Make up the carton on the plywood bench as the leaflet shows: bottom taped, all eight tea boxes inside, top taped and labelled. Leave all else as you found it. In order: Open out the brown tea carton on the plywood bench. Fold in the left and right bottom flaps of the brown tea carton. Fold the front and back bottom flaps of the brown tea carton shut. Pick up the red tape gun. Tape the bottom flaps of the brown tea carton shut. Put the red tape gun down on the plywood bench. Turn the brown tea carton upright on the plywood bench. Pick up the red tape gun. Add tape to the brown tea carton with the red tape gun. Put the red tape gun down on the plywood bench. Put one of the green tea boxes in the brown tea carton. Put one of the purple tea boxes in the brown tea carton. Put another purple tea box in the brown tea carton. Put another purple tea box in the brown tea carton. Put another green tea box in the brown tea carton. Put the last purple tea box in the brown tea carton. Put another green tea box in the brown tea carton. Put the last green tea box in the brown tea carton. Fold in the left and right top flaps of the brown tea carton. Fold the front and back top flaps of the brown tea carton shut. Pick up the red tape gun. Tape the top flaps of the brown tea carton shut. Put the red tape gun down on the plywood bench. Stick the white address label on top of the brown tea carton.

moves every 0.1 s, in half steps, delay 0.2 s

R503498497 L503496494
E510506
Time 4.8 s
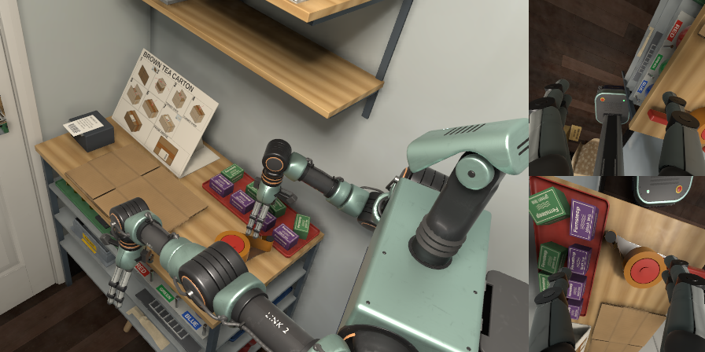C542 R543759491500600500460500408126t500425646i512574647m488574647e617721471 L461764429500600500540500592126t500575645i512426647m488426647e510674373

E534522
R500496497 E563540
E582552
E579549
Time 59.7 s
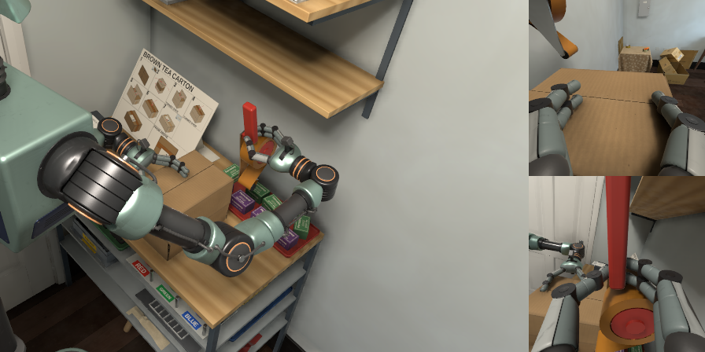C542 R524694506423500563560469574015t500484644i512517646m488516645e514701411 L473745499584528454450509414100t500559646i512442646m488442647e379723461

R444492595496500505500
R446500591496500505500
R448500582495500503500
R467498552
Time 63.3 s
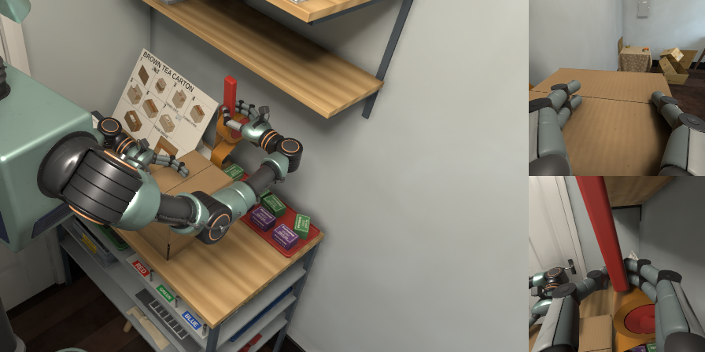C542 R508697534429497570570500571016t500485644i512516645m488520646e501701431 L473745499584528454450509414100t500559645i512442646m488441646e379723460

R491478494512500490500 Lt500501500
Rm500471487
hold
Lm500502500
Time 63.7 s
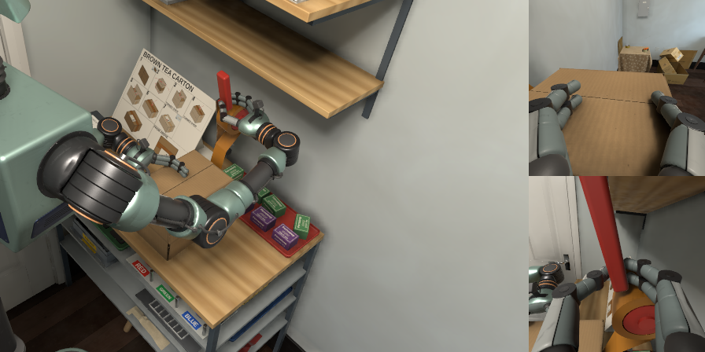C542 R506692533429497570570486570016t500485644i512516645m488519646e500703429 L473745499584528453450509414100t500559646i512442646m488441647e379723461

R499498498502500499500
Lm500502500
hold
R495498496
R480510475500496493500
R460524452501490487500
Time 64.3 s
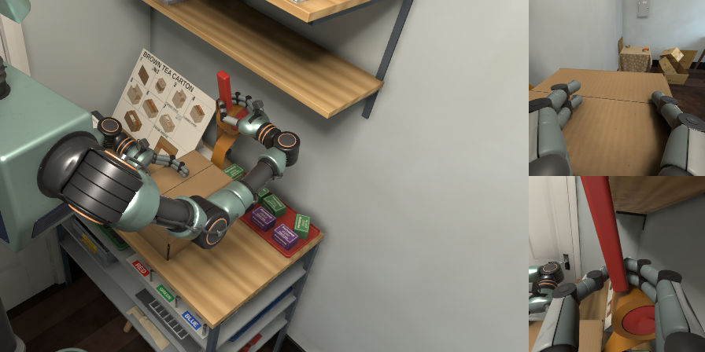C542 R506692533429497570570485570016t500484644i512516645m488519646e500703429 L473745499584528454450509414100t500559646i512442646m488442647e379723461

R452530443505492490500
R452528443507498493500
R447520434510500494500
R441508429511500491500 L496514498t500501499
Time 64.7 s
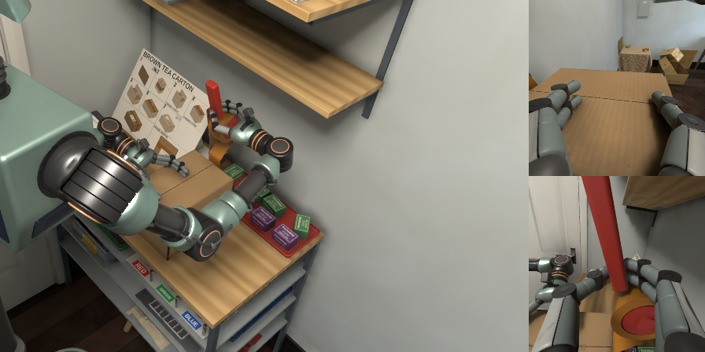C542 R499697525426500567565480573016t500484644i512516645m488519646e496709422 L473745499584528454450509414100t500559646i512442646m488442647e379723461

R442504430507498493500 L496506498
R451504441505498497500 L496498500
R471502466 L492490505504504500500t500501500
L482486516504510500500
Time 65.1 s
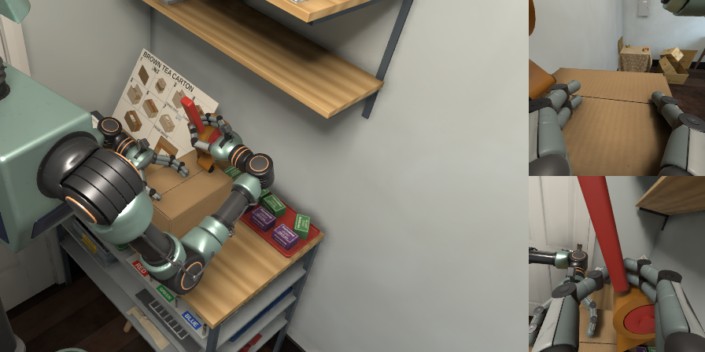C542 R487700510426500567564472571016t500485644i512516645m488519646e488719406 L473745499584528454450509414100t500559645i512442646m488442647e379723461

R496500498 L462490545502522499500m500499500
L448498568500530500500
L459508554500522500500
R492500495i500480491m500471486 L481520519500510500500
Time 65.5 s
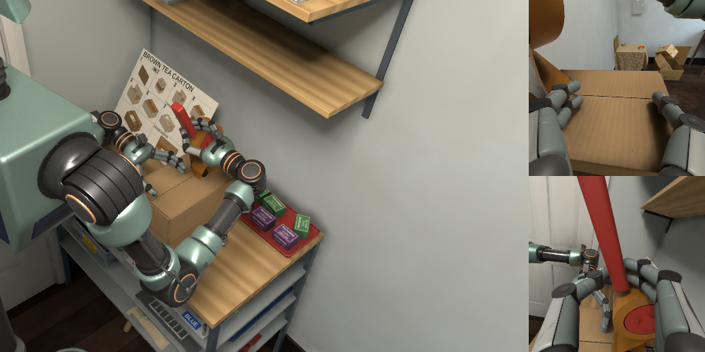C542 R483700506426500567564470571016t500485644i512516645m488520646e486720402 L469743503580529448443510419100t500560645i512442646m488443647e378722468

R473500465 L496518498
R450500432 L498516494
R436500417 L498516494504500500500t500499501
R432500418
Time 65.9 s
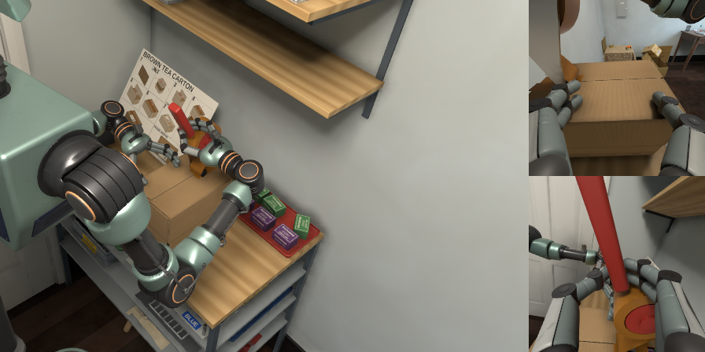C542 R482700506426500567564470571016t500485644i512516645m488520646e485721399 L464745511574528439434509425101t500560645i512442646m488442647e378719480

R436498425498500504500
R439498430496500505500
R443498432496498505500 Lt500501500
R444496429 Lm500501500
